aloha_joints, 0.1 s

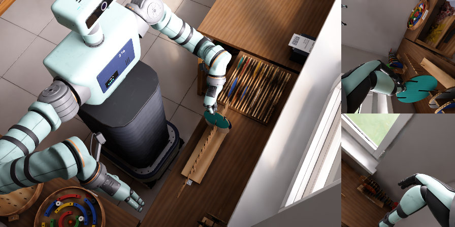R joints 119 100 -76 111 -112 102 -172, 430 -332 1279, 0 0 -100, 100 0 0, 81, tips 13 -10 103, 18 89 104, 3 90 105. L joints 36 25 -11 124 95 -116 2, 441 101 1009, 35 -3 -94, -13 99 -8, 0, tips 13 -34 105, 14 -47 106, 5 -37 59. Torso joints 270. Base. Camera 649 -350 2091, -28 30 -91, 81 58 -7
[0.627, 0.440, -0.188, 2.159, 1.665, -2.019, 0.042, 0.00, 0.013, -0.034, 0.105, 0.014, -0.047, 0.106, 0.005, -0.037, 0.059, 2.081, 1.742, -1.325, 1.934, -1.963, 1.774, -3.008, 1.00, 0.013, -0.010, 0.103, 0.018, 0.089, 0.104, 0.003, 0.090, 0.105, 0.270, 0.000, 0.000, 0.000]

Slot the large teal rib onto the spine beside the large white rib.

[0.568, 0.407, -0.194, 2.147, 1.598, -1.984, -0.037, 0.00, 0.014, -0.038, 0.104, 0.014, -0.043, 0.104, 0.005, -0.037, 0.059, 2.081, 1.742, -1.325, 1.933, -1.963, 1.775, -3.009, 1.00, 0.013, -0.010, 0.103, 0.018, 0.089, 0.104, 0.003, 0.090, 0.105, 0.270, 0.000, 0.000, 0.000]
